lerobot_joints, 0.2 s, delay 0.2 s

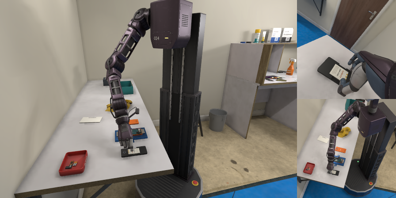R joints 38 16 -89 61 55 -19 5, 415 47 788, -13 11 -99, 65 76 0, 28, tips 13 11 91, 13 67 92, 5 36 62, -8 34 55, -18 32 50. Torso joints 851. Base. Camera 858 509 1257, -73 -59 -34, -63 78 -1
{"j1.pos": 37.6, "j2.pos": 15.9, "j3.pos": -88.9, "j4.pos": 61.2, "j5.pos": 55.0, "j6.pos": -19.1, "j7.pos": 5.4, "grip.pos": 35, "thumb_x.pos": 12.9, "thumb_y.pos": 11.3, "thumb_z.pos": 90.5, "index_x.pos": 12.9, "index_y.pos": 67.4, "index_z.pos": 91.7, "middle_x.pos": 4.7, "middle_y.pos": 36.2, "middle_z.pos": 62.1, "ring_x.pos": -8.2, "ring_y.pos": 33.8, "ring_z.pos": 55.4, "little_x.pos": -17.9, "little_y.pos": 32.5, "little_z.pos": 49.7, "t1.pos": 851.0, "forward.pos": 0.0, "left.pos": 0.0, "turn_left.pos": 0.0}

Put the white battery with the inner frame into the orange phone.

{"j1.pos": 37.3, "j2.pos": 14.3, "j3.pos": -90.4, "j4.pos": 58.2, "j5.pos": 57.6, "j6.pos": -17.0, "j7.pos": 3.0, "grip.pos": 35, "thumb_x.pos": 12.9, "thumb_y.pos": 11.1, "thumb_z.pos": 90.5, "index_x.pos": 12.7, "index_y.pos": 67.2, "index_z.pos": 91.6, "middle_x.pos": 4.7, "middle_y.pos": 36.2, "middle_z.pos": 62.2, "ring_x.pos": -8.3, "ring_y.pos": 33.9, "ring_z.pos": 54.9, "little_x.pos": -17.4, "little_y.pos": 32.5, "little_z.pos": 49.0, "t1.pos": 851.0, "forward.pos": -0.2, "left.pos": 0.1, "turn_left.pos": 0.0}
